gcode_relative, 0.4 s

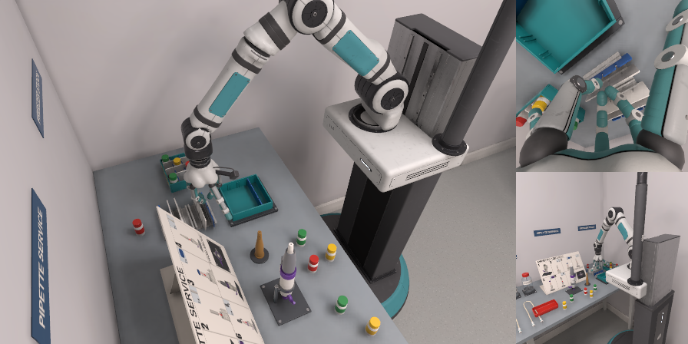R 586 -60 82, 0 0 -100, 100 0 0, 9, tips 0 -12 147, 113 -36 129, 8 10 147, -8 11 147, -113 -37 129. Base. Camera 730 696 947, -27 -65 -71, -92 39 0

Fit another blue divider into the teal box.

G91 G1 X0.6 Y1.2 Z-31.3 A0.0 B0.0 C0.0 S8.9
